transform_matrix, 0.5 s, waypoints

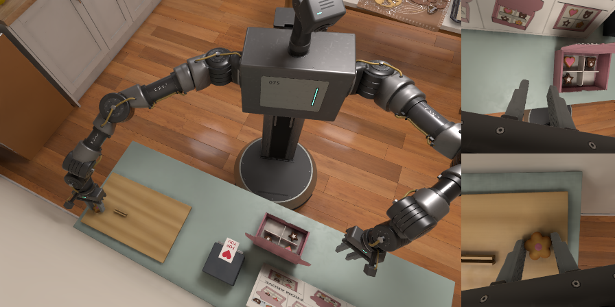R 552 -727 28, 32 -2 -95, -5 -100 0, 38. L 601 221 183, 16 -33 -93, -46 -86 22, 28. Base. Camera 768 -51 1181, -42 -13 -90, -16 98 -7
right matrix: 0.946 -0.053 0.321 0.552 -0.051 -0.999 -0.016 -0.727 0.321 -0.001 -0.947 0.028; gripper: 0.038
left matrix: 0.873 -0.462 0.156 0.601 -0.396 -0.858 -0.326 0.221 0.285 0.223 -0.932 0.183; gripper: 0.028
base: 0.000 0.000 0.000

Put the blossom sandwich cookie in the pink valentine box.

right matrix: 0.944 -0.053 0.324 0.554 -0.051 -0.999 -0.016 -0.635 0.325 -0.001 -0.946 0.062; gripper: 0.034
left matrix: 0.875 -0.459 0.153 0.600 -0.393 -0.859 -0.327 0.221 0.282 0.226 -0.933 0.183
base: 0.000 0.000 -0.001
